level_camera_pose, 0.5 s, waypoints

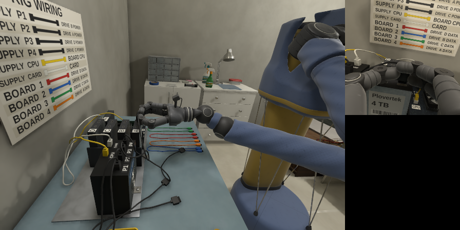R -114 247 533, -99 2 -14, -14 -10 99, 3, tips 0 -16 159, 15 -2 155, -15 21 162. Base. Camera 1231, 3 41 91, 100 -7 0
R472562383401502486486490599003t500500500i500500500m500500500 B500500500

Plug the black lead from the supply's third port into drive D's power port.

R472563383401501487487489599000t500513492i500498499m500483492
